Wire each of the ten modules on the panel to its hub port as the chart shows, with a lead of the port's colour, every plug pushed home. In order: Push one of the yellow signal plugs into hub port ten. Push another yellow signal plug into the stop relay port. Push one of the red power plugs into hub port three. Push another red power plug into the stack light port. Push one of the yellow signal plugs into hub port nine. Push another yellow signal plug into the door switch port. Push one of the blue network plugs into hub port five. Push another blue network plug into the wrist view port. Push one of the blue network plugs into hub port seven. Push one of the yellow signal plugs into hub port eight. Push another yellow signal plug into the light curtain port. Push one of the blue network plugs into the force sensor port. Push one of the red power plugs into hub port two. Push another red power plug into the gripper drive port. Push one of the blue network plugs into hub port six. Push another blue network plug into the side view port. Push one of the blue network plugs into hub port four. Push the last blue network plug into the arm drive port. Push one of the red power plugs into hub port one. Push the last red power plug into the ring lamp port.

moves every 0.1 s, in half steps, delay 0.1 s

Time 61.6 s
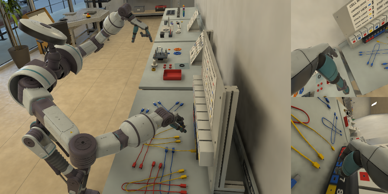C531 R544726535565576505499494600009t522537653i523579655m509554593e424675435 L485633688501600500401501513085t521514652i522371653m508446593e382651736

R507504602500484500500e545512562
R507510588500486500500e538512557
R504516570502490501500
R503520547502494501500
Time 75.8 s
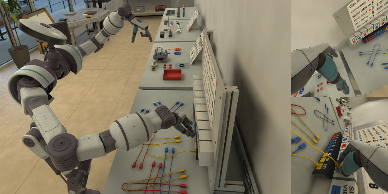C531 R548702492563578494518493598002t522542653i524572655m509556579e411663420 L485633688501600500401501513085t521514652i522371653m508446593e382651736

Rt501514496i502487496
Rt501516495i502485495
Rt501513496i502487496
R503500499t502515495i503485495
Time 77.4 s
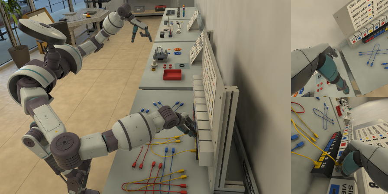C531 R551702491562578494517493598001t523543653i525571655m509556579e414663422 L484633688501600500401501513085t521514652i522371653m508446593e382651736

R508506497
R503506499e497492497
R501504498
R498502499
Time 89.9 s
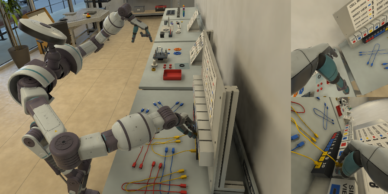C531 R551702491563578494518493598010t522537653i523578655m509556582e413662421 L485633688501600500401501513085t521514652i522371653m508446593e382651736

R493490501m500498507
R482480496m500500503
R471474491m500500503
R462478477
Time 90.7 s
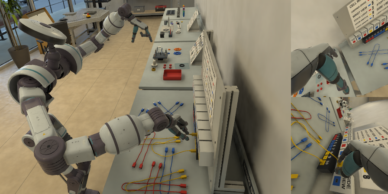C531 R539699481563577494517494598009t522537653i523579655m508554593e402661413 L485633688501600500401501513085t521514652i522371653m508446593e382651736

R477560413e454518480
R479568414e459524484
R482566413498500499500e462522487
R480570417e465526491
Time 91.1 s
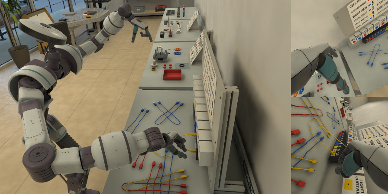C531 R535712462563577494517494598009t522537653i523579655m509554593e392664409 L485633688501600500401501513085t521514652i522371653m508446593e382651736

R483564420e472522494
R485564434500498500500e479522497
R489552451
R493540471
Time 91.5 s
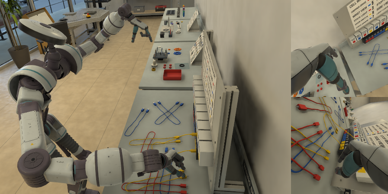C531 R531726447564577495515494599009t522537653i523579655m509554593e386669407 L485633688501600500401501513085t521514652i522371653m508446593e382651736

R498524486
hold
R500504500
hold
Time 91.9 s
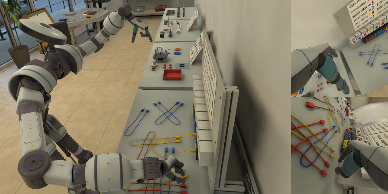C531 R531730444564577494516494599009t522537653i523579655m509554593e385672407 L485633688501600500401501513085t521514652i522371653m508446593e382651736

hold
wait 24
R499510502
R499522502
R499536502501500498500
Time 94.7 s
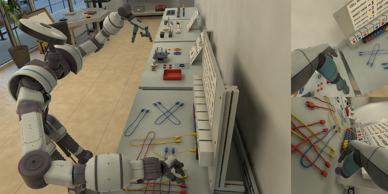C531 R531732444564577494516494599009t522537653i523579655m509554593e385672408 L485633688501600500401501513085t521514652i522371653m508446593e382651736

R499544502
R498548504
R502540501498500499500e504512506
R500528500
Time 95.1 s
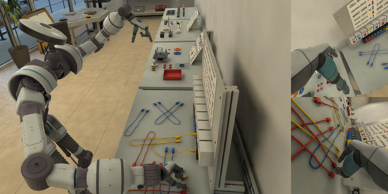C531 R531741445564576495516494599009t522537653i523579655m509554593e385677409 L485633688501600500401501513085t521514652i522371653m508446593e382651736

R499514502
R499508502
hold
hold
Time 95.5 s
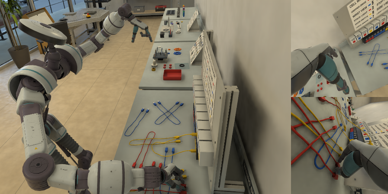C531 R531744445565576494516494599009t522537653i523579655m509554593e386678410 L485633688501600500401501513085t521514652i522371653m508446593e382651736

hold
hold
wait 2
Rt500502500i500497500
Rt500504500i501495500
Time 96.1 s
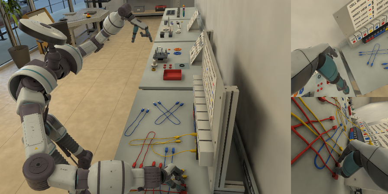C531 R531744445565576494516494599009t522537653i523579655m509554593e386678410 L485633688501600500401501513085t521514652i522371653m508446593e382651736

hold
Rt500504500i501495500
Rt500504500i500495500
Rt500502499i500497499
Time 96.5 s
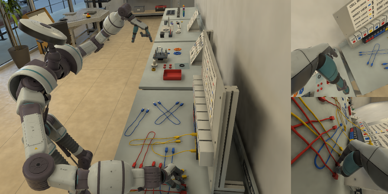C531 R531744445565576494516494599003t522541653i524574655m509554593e386678410 L485633688501600500401501513085t521514652i522371653m508446593e382651736

Rt501510497i501490496m500500497
Rt502518494i503482493m500499496
Rt502521493i503480492m500499496
Rt502521493m500500496
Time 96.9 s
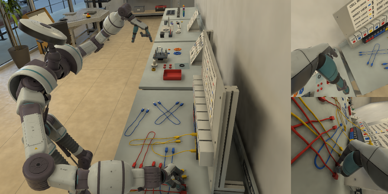C531 R531744445565576494516494599001t521542653i524572654m509554591e386678410 L485633688501600500401501513085t521514652i522371653m508446593e382651736

Ri504480492m500500496
Rm500500496
Rm500500496
hold
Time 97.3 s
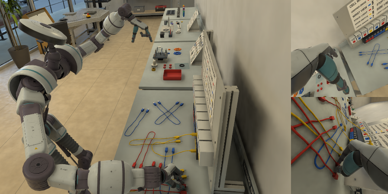C531 R531744445565576494516494599000t520543653i525572654m509554585e386678410 L485633688501600500401501513085t521514652i522371653m508446593e382651736

Rt504520493m500500496
hold
hold
Rt505520493m500501498
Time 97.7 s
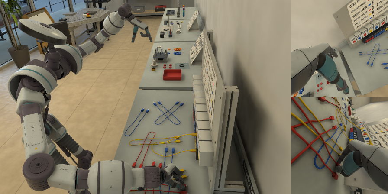C531 R531744445565576494516494599000t520543652i526572654m509554581e386678410 L485633688501600500401501513085t521514652i522371653m508446593e382651736

hold
hold
hold
R500494500
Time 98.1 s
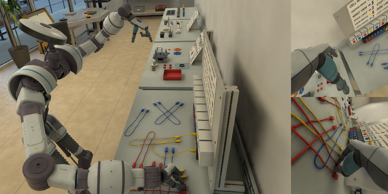C531 R531744445565576494516494599000t521543652i526572654m509555579e386678410 L485633688501600500401501513085t521514652i522371653m508446593e382651736

R498486499502500501500
R497468503
R490452507
R482434512
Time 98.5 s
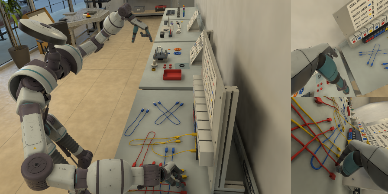C531 R530739445564576495516493599000t521543652i526572654m509555579e385677409 L485633688501600500401501513085t521514652i522371653m508446593e382651736

R473424516e475456478
R469412521500498500500e473450477
R466410522t506520493m500501500e470454478
R468412527e473460481
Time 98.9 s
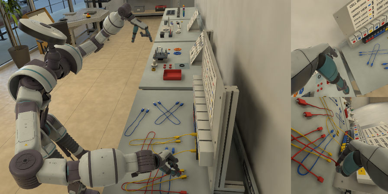C531 R524722449565576494515494599000t521543652i526572654m509555579e380668404 L485633688501600500401501513085t521514652i522371653m508446593e382651736

R473412532e480464487
R478410539502498501500e489466491
R482414545
R488416552
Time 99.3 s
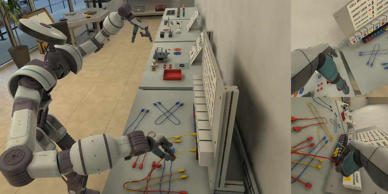C531 R518703456564576495515494599000t522543653i526572654m509556579e375660401 L485633688501600500401501513085t521514652i522371653m508446593e382651736

R493414554
R493414556
R493416556502498501500e519472502
R494418557
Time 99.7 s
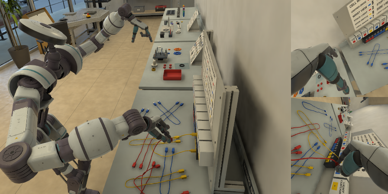C531 R516685468564576495515494599000t522543653i526572654m509556579e377655401 L485633688501600500401501513085t521514652i522371653m508446593e382651736

R495422559500498500500
R498430567500498500500
R503440576
R508454585e551482518
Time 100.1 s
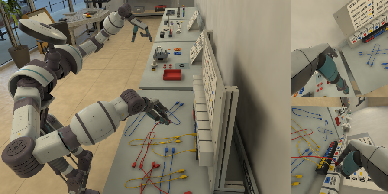C531 R515669481564577496513494599000t522543653i526572654m509556579e383650402 L485633688501600500401501513085t521514652i522371653m508446593e382651736

R513462589
R511468584500498500500
R509472572
R506480551
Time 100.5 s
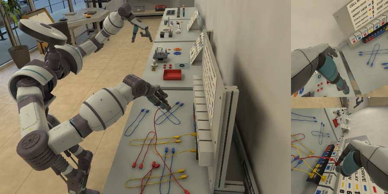C531 R517661499564577496513494599000t522543653i526572654m509556579e394647407 L485633688501600500401501513085t521514652i522371653m508446593e382651736

R503488532
R501494513
hold
hold
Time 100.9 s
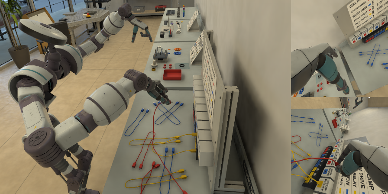C531 R518659505564577496513494599000t523543653i526572654m509556579e400647410 L485633688501600500401501513085t521514652i522371653m508446593e382651736

hold
hold
hold
hold
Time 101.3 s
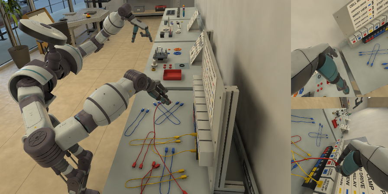C531 R518659505564577497512494599000t523543653i526572654m509556579e400647410 L485633688501600500401501513085t521514652i522371653m508446593e382651736

hold
hold
hold
hold
